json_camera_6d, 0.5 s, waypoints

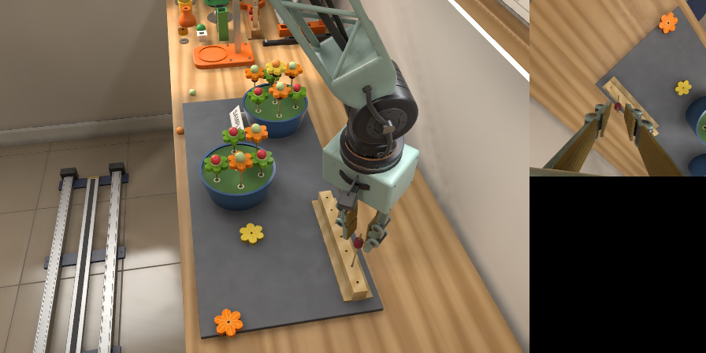R 178 105 875, 10 60 79, -77 -46 45, 34. Camera 1648, 1 -70 -71
{"arm": {"position": [0.178, 0.105, 0.875], "rotation": [-0.636, 0.650, -0.415, -0.765, -0.463, 0.448], "gripper": 0.034}}

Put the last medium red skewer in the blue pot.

{"arm": {"position": [0.177, 0.117, 0.886], "rotation": [-0.635, 0.653, -0.412, -0.765, -0.461, 0.450], "gripper": 0.034}}
